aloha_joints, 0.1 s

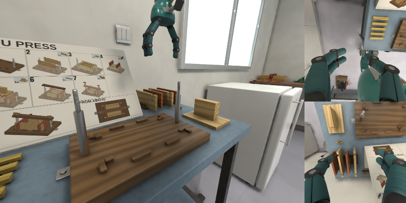R joints 112 83 -68 89 -76 105 125, 514 -347 240, 0 0 -100, 2 100 0, 106, tips 0 -62 146, 12 60 147, -12 60 147. L joints 111 85 -51 120 -61 108 -22, 375 242 274, 0 0 -100, 0 -100 0, 44, tips 0 31 146, 12 -30 147, -12 -30 147. Torso joints 420. Base. Head -36 15. Camera 176 -55 181, 78 -57 -26, -59 -81 0
[1.938, 1.481, -0.891, 2.094, -1.062, 1.890, -0.377, 0.35, 0.000, 0.031, 0.146, 0.012, -0.030, 0.147, -0.012, -0.030, 0.147, 1.951, 1.444, -1.188, 1.549, -1.318, 1.825, 2.185, 0.84, 0.000, -0.062, 0.146, 0.012, 0.060, 0.147, -0.012, 0.060, 0.147, 0.420, 0.000, 0.000, 0.000, -0.629, 0.261]

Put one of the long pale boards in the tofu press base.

[1.938, 1.480, -0.891, 2.092, -1.061, 1.891, -0.378, 0.35, 0.000, 0.032, 0.146, 0.012, -0.030, 0.147, -0.012, -0.030, 0.147, 1.901, 1.374, -1.212, 1.390, -1.389, 1.771, 2.066, 0.71, 0.000, -0.056, 0.146, 0.012, 0.049, 0.147, -0.012, 0.049, 0.147, 0.420, 0.000, 0.000, 0.000, -0.629, 0.261]
